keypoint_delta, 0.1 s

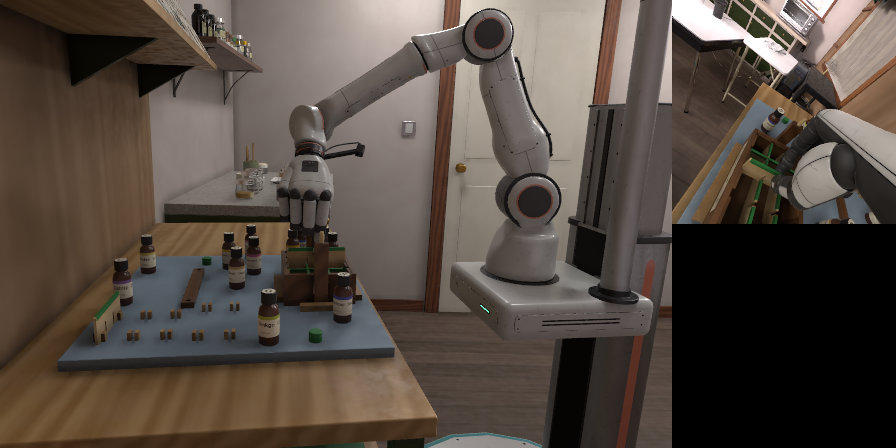R -34 255 969, -1 100 -8, 2 -8 -100, 0, tips 22 57 176, 24 76 178, 9 64 89, -15 61 79, -31 59 72. Base. Camera 365, 1 21 98, 100 -2 0

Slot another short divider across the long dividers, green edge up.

R500503500499501505499500496t501514495i502485494m500500500r500500500l501500500 B500500500
